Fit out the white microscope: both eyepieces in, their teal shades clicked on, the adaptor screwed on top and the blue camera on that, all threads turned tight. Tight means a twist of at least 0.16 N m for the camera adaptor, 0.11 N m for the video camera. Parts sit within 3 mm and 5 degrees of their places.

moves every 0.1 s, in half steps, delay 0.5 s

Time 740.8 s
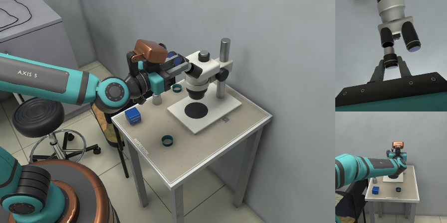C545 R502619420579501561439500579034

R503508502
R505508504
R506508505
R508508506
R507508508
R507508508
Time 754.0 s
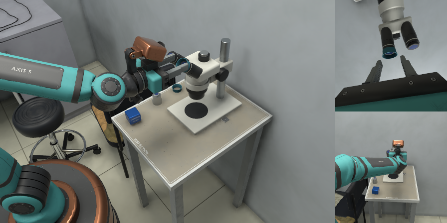C545 R501618419579506561439500579042

R505506506
R511514508
R514518511
R516520512
R519522515
hold
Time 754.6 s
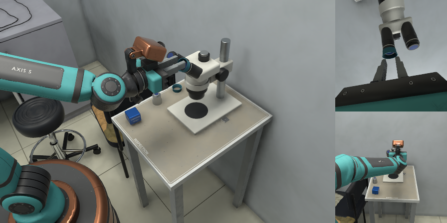C545 R501618419579506561439500579024

hold
R516520512499500504500
hold
hold
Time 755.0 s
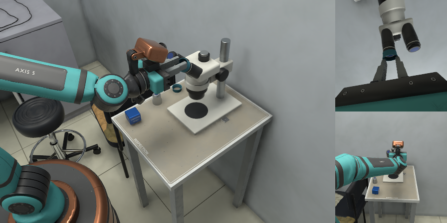C545 R502619420579504561439501579024

R510512507
R505506504
R503504502
hold
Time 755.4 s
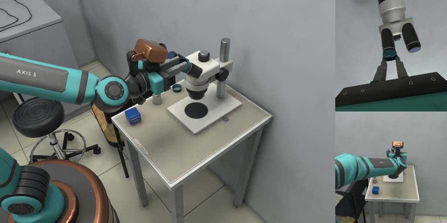C545 R502619420580503561439501580024

hold
hold
R496496499
R489488494
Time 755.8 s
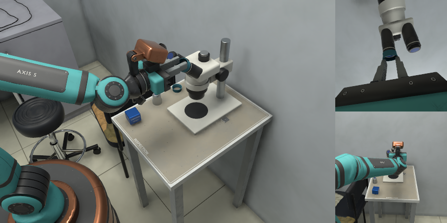C545 R502619420579504561439500579024

R488486493
hold
hold
hold
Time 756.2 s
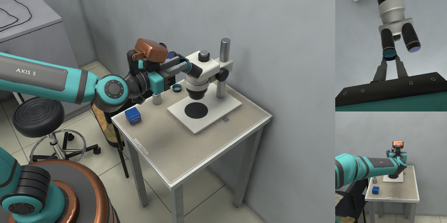C545 R502619420579505561439500579024

hold
hold
hold
R496498499
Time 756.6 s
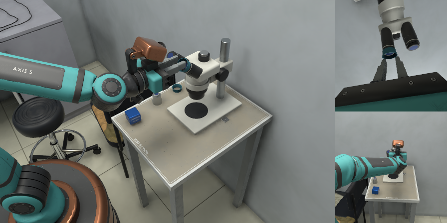C545 R501618419579506561439500579024

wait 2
R492496497500500500533
R488496496500502500500
R471502495497506500500
R453514502496512502500
R432536517491516506500
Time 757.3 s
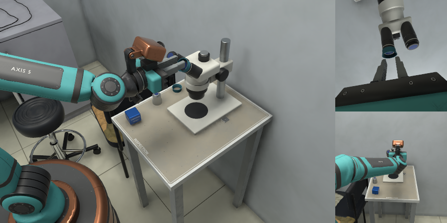C545 R500618419579506561439500580024

R421556537487518511500
R423578559482516519500
R433590578479510525500
R450596594477504533500
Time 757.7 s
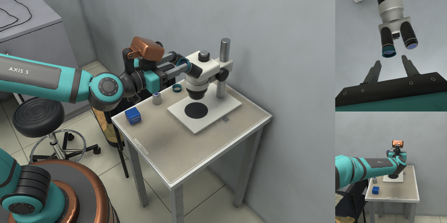C545 R499618418580506560440500580057

R467598603476498537500
R482596610474494540500
R494596613474492540500
R503596614473490540500
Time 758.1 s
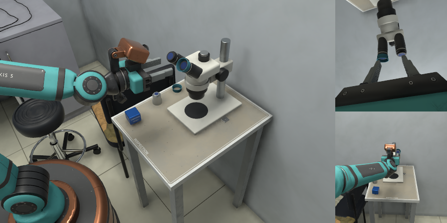C545 R487627424585515551448503586057

R512596613473490540500
R519598612474490540500
R525600605475490541500
R530602595477490540500
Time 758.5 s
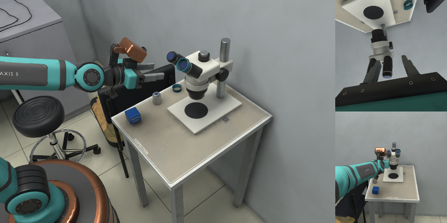C545 R482640437581534548448504585057

R536602581481492538500
R533594563485494531500
R531582546490496523500
R519556527495498514500
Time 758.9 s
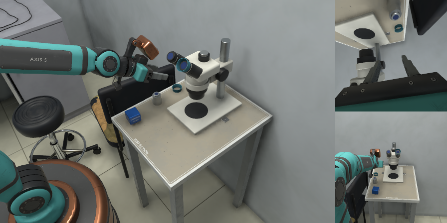C545 R485657457567560543443504582057

R512534514
hold
hold
hold
